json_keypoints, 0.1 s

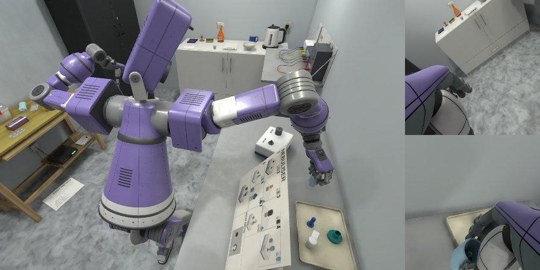R 174 -659 128, 0 -1 -100, -78 -62 0, 32, tips 15 23 124, 24 70 125, 6 70 125, -10 42 57. L 441 372 307, 0 0 -100, -100 0 0, 96, tips 15 12 123, 21 -106 124, 4 -106 125, -13 -107 122. Base. Camera -438 -383 814, 71 24 -66, 29 -96 -4
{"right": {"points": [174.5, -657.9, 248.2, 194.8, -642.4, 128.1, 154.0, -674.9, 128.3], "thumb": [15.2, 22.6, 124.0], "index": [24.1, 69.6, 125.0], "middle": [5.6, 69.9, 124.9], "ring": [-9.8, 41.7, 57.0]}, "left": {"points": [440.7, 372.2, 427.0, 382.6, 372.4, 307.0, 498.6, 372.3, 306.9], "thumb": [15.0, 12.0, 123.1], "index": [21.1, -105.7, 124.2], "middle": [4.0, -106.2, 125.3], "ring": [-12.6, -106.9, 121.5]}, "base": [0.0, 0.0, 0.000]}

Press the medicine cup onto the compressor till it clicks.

{"right": {"points": [186.4, -650.5, 252.2, 200.7, -639.1, 132.1, 171.9, -663.3, 132.3], "thumb": [16.9, 44.5, 117.6], "index": [22.1, 57.5, 122.1], "middle": [5.4, 58.7, 121.0], "ring": [-9.7, 41.6, 57.0]}, "left": {"points": [440.5, 372.2, 427.2, 382.4, 372.3, 307.2, 498.4, 372.2, 307.2]}, "base": [0.0, -0.1, 0.000]}
